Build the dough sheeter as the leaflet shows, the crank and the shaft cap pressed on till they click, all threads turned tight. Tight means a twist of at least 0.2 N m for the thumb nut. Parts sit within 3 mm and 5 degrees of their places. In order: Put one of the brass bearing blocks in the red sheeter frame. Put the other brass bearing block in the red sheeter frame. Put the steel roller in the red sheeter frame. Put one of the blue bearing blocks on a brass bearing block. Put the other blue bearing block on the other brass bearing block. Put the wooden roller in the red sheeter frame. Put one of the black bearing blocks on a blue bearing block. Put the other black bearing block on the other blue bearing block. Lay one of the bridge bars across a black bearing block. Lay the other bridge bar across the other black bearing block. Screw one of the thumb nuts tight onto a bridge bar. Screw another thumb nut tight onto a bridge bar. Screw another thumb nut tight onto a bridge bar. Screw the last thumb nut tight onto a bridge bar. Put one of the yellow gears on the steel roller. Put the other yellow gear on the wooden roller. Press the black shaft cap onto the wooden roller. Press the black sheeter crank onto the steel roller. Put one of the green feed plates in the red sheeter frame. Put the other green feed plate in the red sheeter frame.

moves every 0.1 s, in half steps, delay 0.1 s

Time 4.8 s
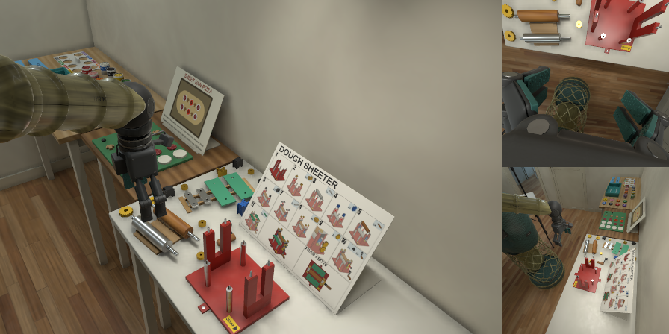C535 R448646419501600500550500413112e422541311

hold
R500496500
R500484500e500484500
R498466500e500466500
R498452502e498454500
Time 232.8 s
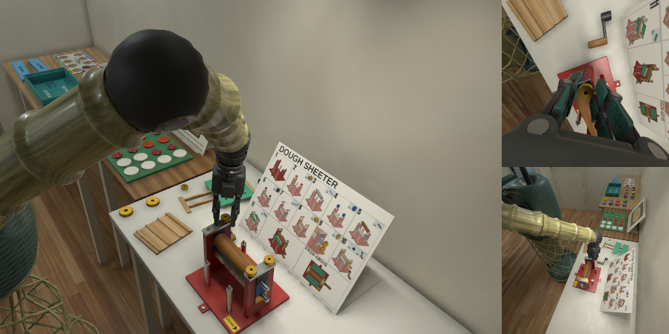C535 R490683449494600496599507512029e475551359

R498500500508388504500
R498500500508388502500e522548463
R500500502508390502500
R500500502508394504500
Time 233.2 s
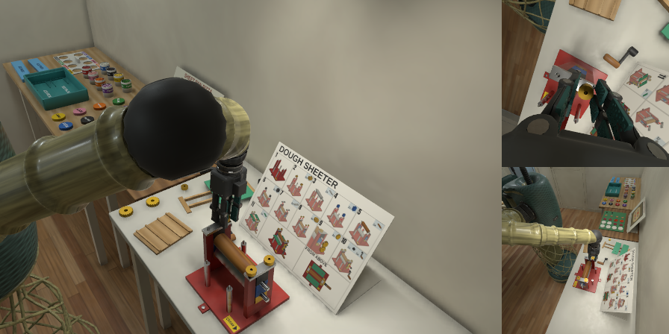C535 R490683449494600496549506587029e481564350

R500500500508394504500e515542473
R498500500508392504500
R500500500508394504500e513540477
R500500502508404504500
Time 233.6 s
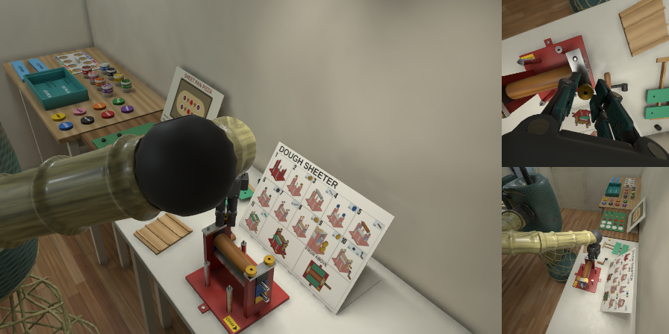C535 R490683449494600496483503598029e484570346

R500500500504442502500
R498500502502478500500
hold
hold
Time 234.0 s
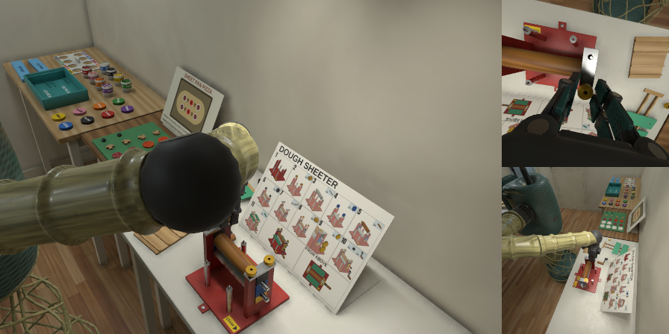C535 R490683450494600497449500586029e485574343

R500500500496546498486e498488506
R500500500494590498500
R500498502492606498500e489466517
R498498500492606496500
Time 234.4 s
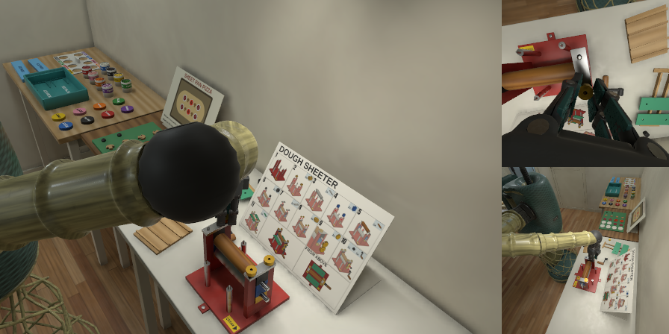C535 R491683449493600497488502599021e484571345

R498498500492608496500e485462523
R498498500490606497500
R498498500490608497500e482458533
R498498500490610497500
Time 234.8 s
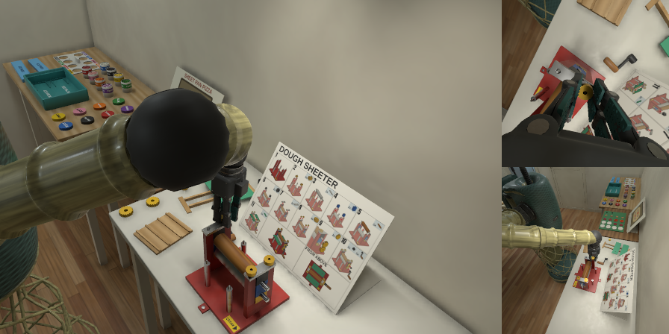C535 R491683449494600498563506578021e481564349

R498498500490612497500e478452541
R498498500490612497500
R498498500490614497500e471448549
R496498500490612497500
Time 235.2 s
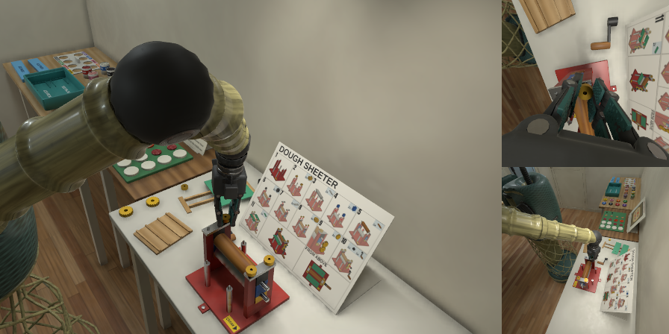C535 R491683449494600498600506506021e476553357

R496498500490612497500e467450556
R496498500490612497500
R496498500490614497500e460450566
R496500500490612497500
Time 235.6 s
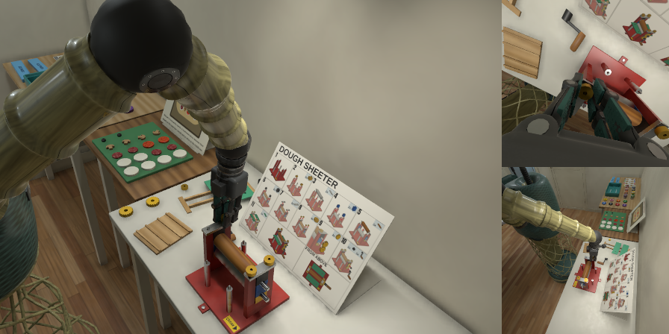C535 R491683449494600497571503430020e469542368

R496500500490612497500
R496500500488612497500e450458581
R496500500488612495500
R496500500488608495510e450468581
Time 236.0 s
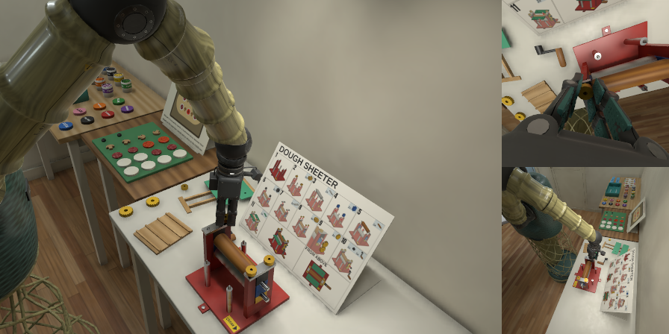C535 R491683450493600498496497400020e460533383

R496500500494546500508
R496500500500458502500
R496500500504402504500
R496498500506386504500e552538425
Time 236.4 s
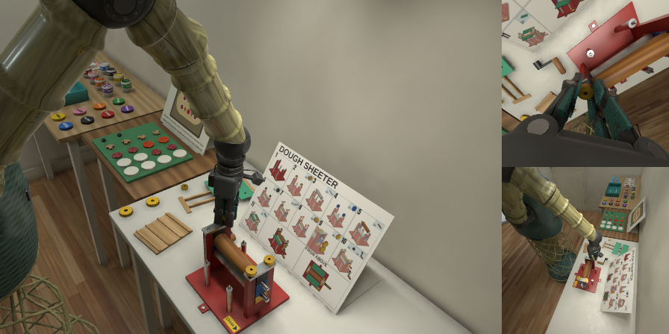C535 R491683450494600497485496401022e456530389

R498500502508384504500
R500502500508386506500
R500500500508388506500e546554426
R500498502508388504500
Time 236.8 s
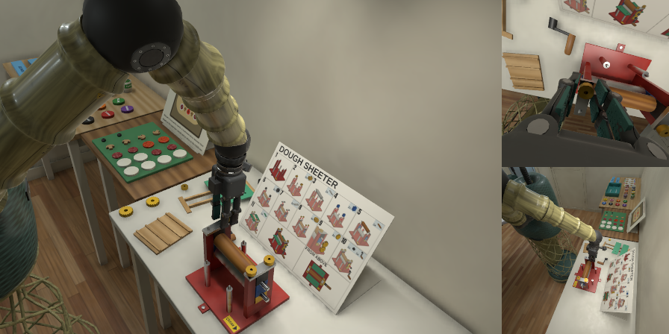C535 R490683449493600496572502431029e468541370

R500500500510388505500e539554436
R500500500510388505500e537554440
R500500500508390504500e533554448
R500500502508388502500
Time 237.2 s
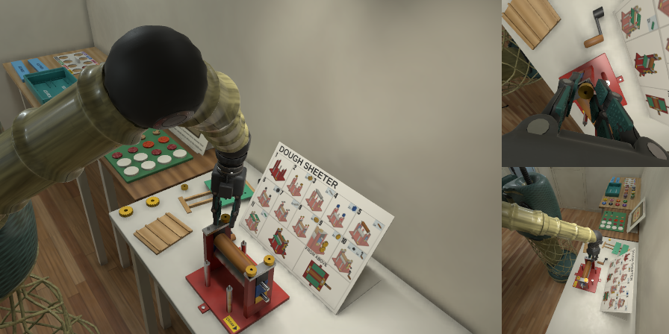C535 R490683449493600496600507497029e474550360

R498500502508388502500e526550459
R498500502508388504500
R500500500508390504500
R500500500508392504500e518544469
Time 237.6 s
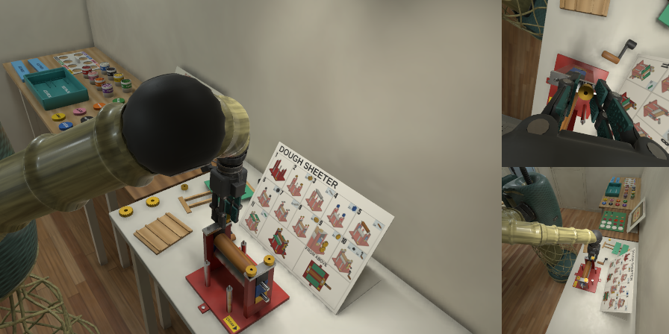C535 R490683449494600496569507572029e480561352

R498500500508392504500
R500500502508394504500e515540475
R500498502508394504500
R500500500508394504500e511536479
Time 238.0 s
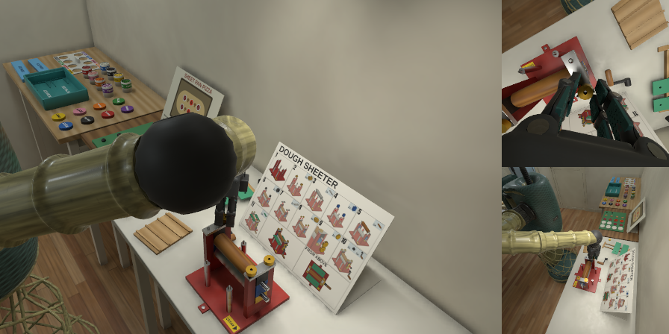C535 R490683449493600496497504600029e484569346

R498500500506432502487
R498502500500516498500
R500498502494582496500e493474514
R498498500492604498500
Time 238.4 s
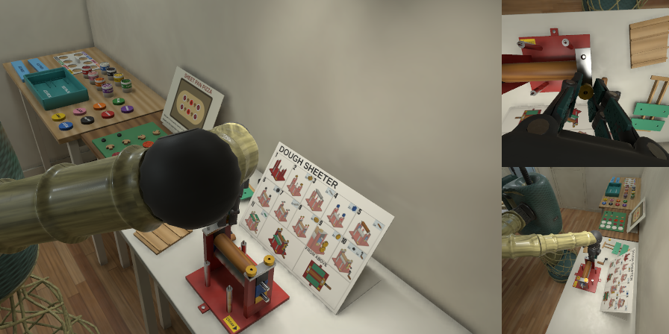C535 R491683449494600497477502597021e485573344

R498498500492608498500
R498498500490608497500e485460527
R498498500490608497500
R498498500490610497500e482458533
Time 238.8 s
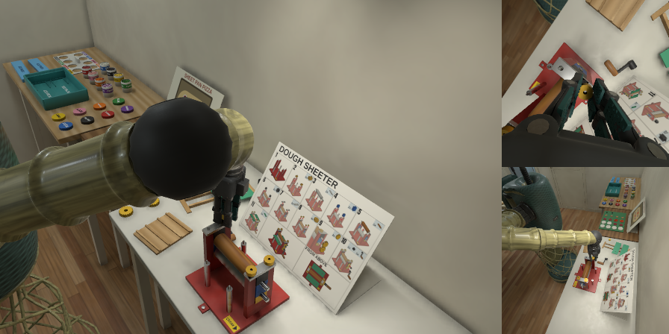C535 R491683449494600497553506585021e482566348

R498498500490610497500
R498498500490612497500e478452541
R498500500488612497500e476452545
R498500500488614497500
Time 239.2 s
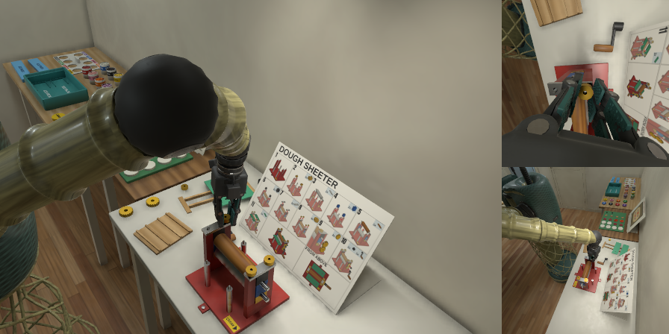C535 R491683449494600498598507519021e478556354

R496500500490614497500e469448552
R496500500490612495500
R496500500490612497500e463448560
R496500500490614497500
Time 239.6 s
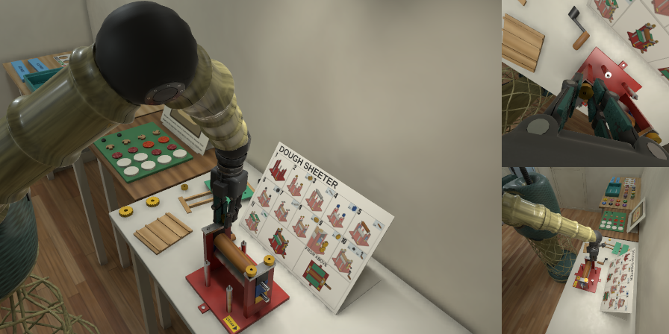C535 R491683449494600497579503439021e471545366

R496500500490612497500e458454568
R496500500490612497500
R496500500490612495500e454458578
R496500500488612495500
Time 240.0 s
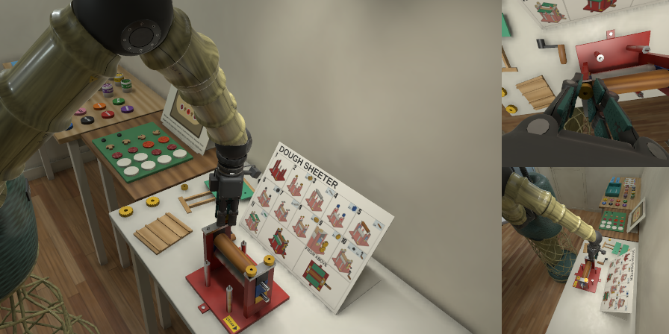C535 R491683449493600498508498400021e462535379

R496500500490602497500
R496500500492562500500
hold
hold
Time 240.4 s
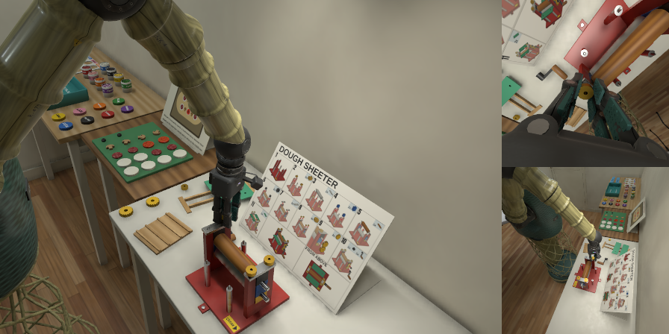C535 R491683450494600497451495413021e454529393

R496500500500492502510
R496500500502452502508e524516463
R498500500504410504500
R502502500508392504500
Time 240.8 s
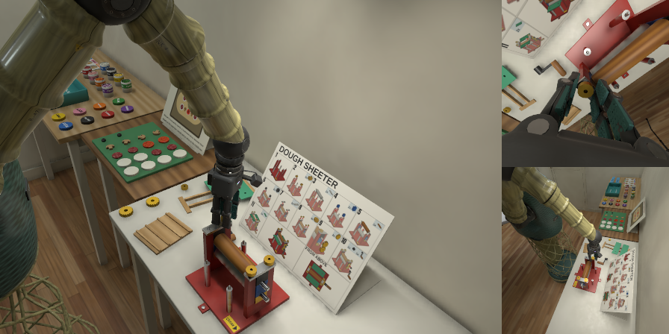C535 R490683450494600496473495404029e455530391

R502500500508388504500e552542421
R498500500508386504500
R498500500508388504500
R500500500508388504500e544552434
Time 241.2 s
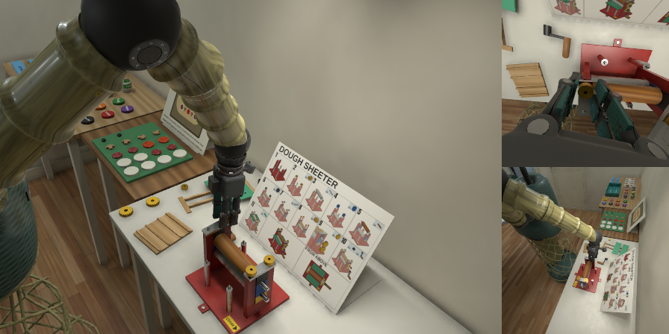C535 R490683449494600496553500415029e466538375

R500500502508388504500
R500500502508390504500e535554442
R498500500508390504500
R498500500508388504500e531554450
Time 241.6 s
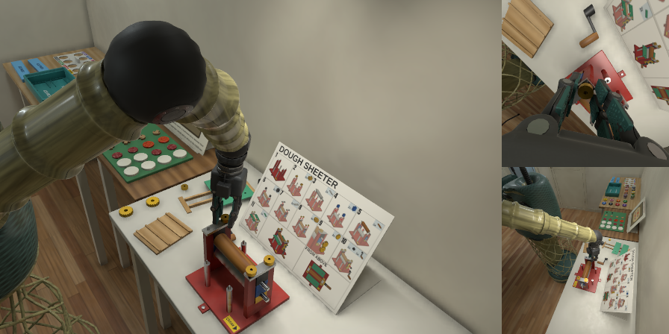C535 R490683449493600496598506482029e474549362

R500500502510388505500
R500500500510388505500e524550461
R500500500508390502500e520544465
R498500500508390502500
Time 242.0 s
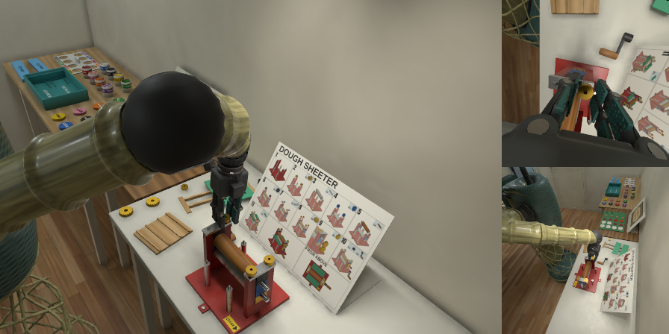C535 R491683449493600496579507561029e480560352

R498500502508392504500e517544473
R500500502508394504500
R500500500508394504500e515540477
R500500500508392502500
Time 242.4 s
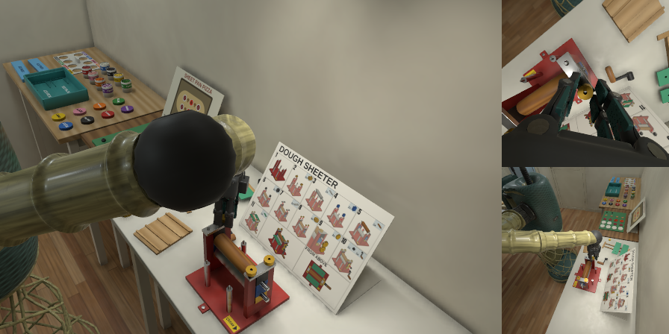C535 R491683449493600497511504599029e483569346

R498500500508396502486e511534483
R498500500502456502500
R500500502496540500500
R498500500494594498500e489472515
